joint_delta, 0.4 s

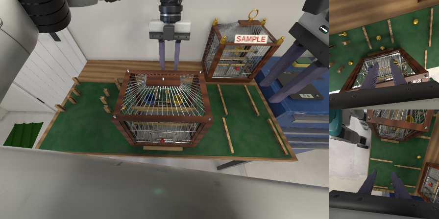R joints 133 54 -116 112 -64 91 -43, 397 -257 1103, 0 0 -100, 100 10 0, 48. L joints 107 1 -114 48 -52 92 40, 533 38 1029, -21 -3 -98, -1 -100 3, 38. Torso joints 396. Base. Head 7 57. Camera 139 8 1351, 54 7 -84, 12 -99 0

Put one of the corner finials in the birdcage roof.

L431516461570443366572500 B500500500 E500500
